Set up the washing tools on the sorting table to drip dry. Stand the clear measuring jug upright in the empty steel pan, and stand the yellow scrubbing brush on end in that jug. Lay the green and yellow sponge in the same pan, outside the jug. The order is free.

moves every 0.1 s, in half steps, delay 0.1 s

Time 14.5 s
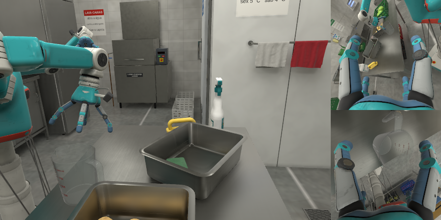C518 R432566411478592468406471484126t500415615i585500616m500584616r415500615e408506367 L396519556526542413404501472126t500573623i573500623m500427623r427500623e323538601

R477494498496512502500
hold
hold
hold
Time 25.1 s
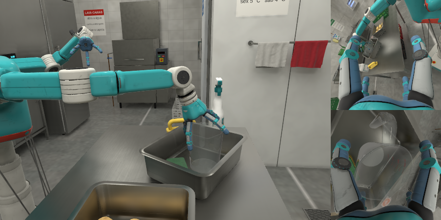C518 R531579426542591501565471430126t500413614i586500615m500587615r414500615e441530403 L396519556526542413404500472126t500573623i573500623m500427623r427500623e323538601

R499434498
R497448499
R497462499
R499478498
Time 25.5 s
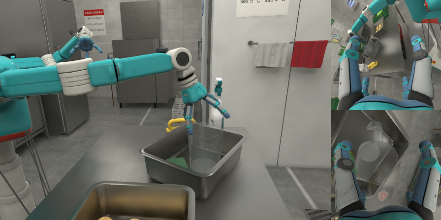C518 R531566426542591501565471430126t500415615i585500616m500585616r416500615e440524405 L396519556526542413404500472126t500573623i573500623m500427623r427500623e323538601

hold
hold
hold
Rt500501501m500499501r499500500
Rt500503503i503500498m500496503r496500499
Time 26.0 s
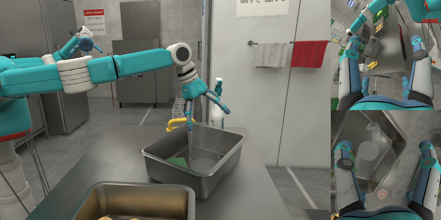C518 R532564426542591501565471430126t500415615i585500616m500585616r416500615e441523405 L396519556526542413404500472126t500573623i573500623m500427623r427500623e323538601

Rt500507505i507500496m500492505r492500496
Rt500510506i510500494m500490506r491500494
Rt500509505i506500496m500491505r493500495
Ri504500497
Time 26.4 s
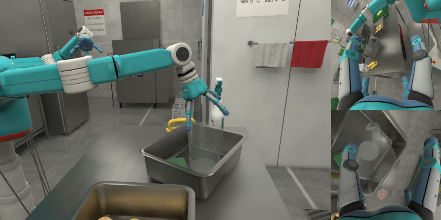C518 R532564426542591501565471430126t500422620i592500612m500579620r408500612e441523405 L396519556526542413404500472126t500573623i573500623m500427623r427500623e323538601

Ri502500498
hold
hold
R489500514504504498500t500508500m500491500
R478506533509508496500t500512500m500488500
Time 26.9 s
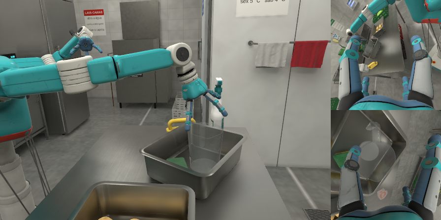C518 R532564426542591501565471430126t500428623i596500609m500573623r404500609e441523405 L396519556526542413404500472126t500573623i573500623m500427623r427500623e323538601

R465510552514512493500t500511500m500489500
R454514569518518491500t500508499m500490499
R447518584521522492500t500506500m500489500
R444520590523522493500t500505500m500489500
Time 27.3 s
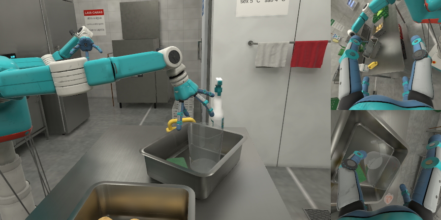C518 R525567437546588505557475422104t500441624i596500608m500559623r404500609e438524398 L396519556526542413404500472126t500573623i573500623m500427623r427500623e323538601

R444520590525522492500t500505500m500488500e496500493
R443520588525522492500t500507500m500488500
R442520591528522493500t500508500m500488500
R442522591529522495500t500508500m500488500
